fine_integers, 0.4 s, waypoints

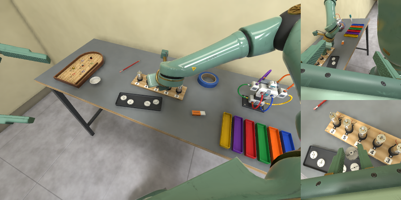R 544 -210 113, 66 -5 -75, -7 -100 1, 30. L 382 115 353, -27 -91 -31, -83 38 -41, 110. Camera 144 -28 528, 58 -23 -78, -36 -93 0
54426,-21047,11302,29093,-1038,10911,3046,38200,11466,35308,8360,-18848,11421,11000

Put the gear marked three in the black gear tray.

55079,-14148,7517,28743,-2278,10736,2066,38221,11519,35236,8367,-18844,11427,11000
